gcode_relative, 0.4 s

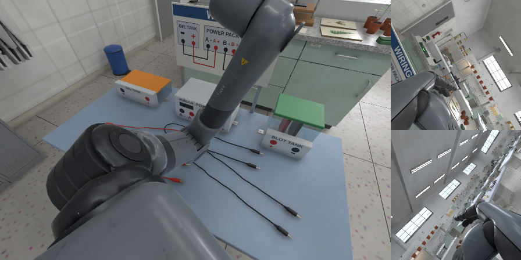R 510 -44 569, 71 69 12, 68 -72 12, 96, tips 17 -13 122, 29 106 123, 6 107 125, -18 107 121. L 572 261 535, 89 -43 12, -45 -89 10, 96, tips 17 13 122, 29 -106 123, 6 -107 125, -18 -107 121. Base. Head 49 49. Camera 102 59 567, 43 50 -75, 75 -66 0

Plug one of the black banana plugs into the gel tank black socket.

T2 G91 G1 X0.0 Y0.0 Z0.0 A0.0 B0.0 C0.0 S74.3
T2 M100 (middle) 0.0 59.7 -34.1
T2 M100 (ring) 4.8 59.7 -26.2
